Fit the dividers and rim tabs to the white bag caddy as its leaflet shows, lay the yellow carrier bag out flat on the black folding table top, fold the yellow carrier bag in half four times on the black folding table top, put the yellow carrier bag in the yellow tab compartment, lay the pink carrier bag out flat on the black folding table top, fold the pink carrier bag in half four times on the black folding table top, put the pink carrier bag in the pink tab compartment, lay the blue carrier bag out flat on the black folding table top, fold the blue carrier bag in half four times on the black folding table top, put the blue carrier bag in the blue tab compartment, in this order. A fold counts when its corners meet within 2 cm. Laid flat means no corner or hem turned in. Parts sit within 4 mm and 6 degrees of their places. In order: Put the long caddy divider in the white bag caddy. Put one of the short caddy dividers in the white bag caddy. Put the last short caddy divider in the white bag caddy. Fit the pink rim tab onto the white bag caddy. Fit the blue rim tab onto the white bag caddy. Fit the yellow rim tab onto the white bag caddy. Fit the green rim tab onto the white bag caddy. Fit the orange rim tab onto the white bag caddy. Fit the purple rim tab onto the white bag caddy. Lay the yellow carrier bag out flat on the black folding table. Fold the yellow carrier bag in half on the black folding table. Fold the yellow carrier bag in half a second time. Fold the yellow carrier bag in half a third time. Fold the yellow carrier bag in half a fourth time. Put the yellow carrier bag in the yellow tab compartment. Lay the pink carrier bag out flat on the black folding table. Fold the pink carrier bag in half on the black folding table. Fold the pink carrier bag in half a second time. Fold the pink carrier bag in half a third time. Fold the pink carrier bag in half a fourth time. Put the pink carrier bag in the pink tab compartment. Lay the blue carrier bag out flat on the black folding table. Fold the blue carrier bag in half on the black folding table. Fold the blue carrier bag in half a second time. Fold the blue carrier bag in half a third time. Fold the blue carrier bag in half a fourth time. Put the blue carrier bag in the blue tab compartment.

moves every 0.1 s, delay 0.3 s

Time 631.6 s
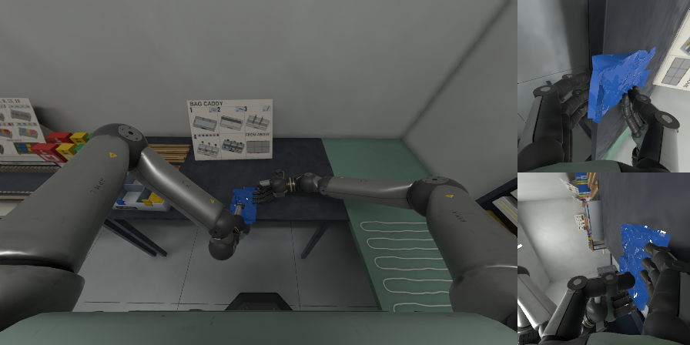C548 R491647359402520499520598500021t500527611i523565647m500565647r477565647e600583307 L481664334513570571499429570048t500547645i523471647m500481647r477482647e424559321 E500549

L500499498t500498500i500502501m500504501r500504501
Lt500495501i500503501r500503501
Lt500491500i500505500m500504500r500504500
Lt500489500i500506500m500504500r500503500
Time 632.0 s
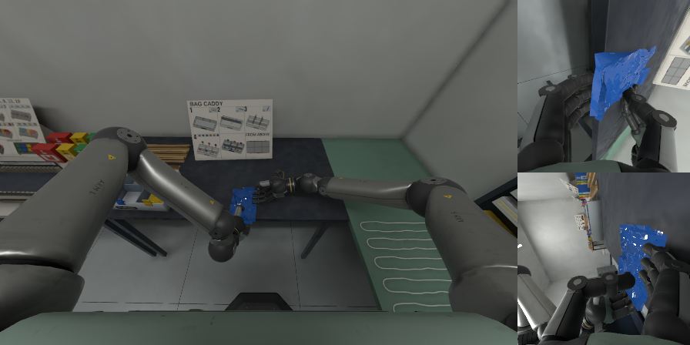C548 R490647359402520499520598500019t500527611i523564647m500564647r477564647e600583307 L481664333513569571499429570042t500539644i523479646m500480646r477481646e423561321 E500549

Lt500488500
Lt500495500m500503500r500503500
Lt500497501i500503500m500503500
Lt500497501i500503500m500503500r500503500
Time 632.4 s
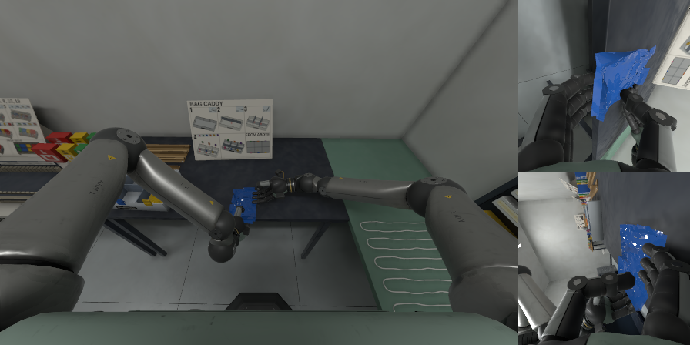C548 R490647359402520499520598500019t500527611i523564647m500564647r477564647e600583307 L481664333513569571499429570031t500533645i523482647m500484647r477485647e423561320 E500549

Li500503500m500504500r500503500
Lt500496501i500504500m500504499r500503500
Lt500495500m500504499
Lt500495500i500504499m500504499
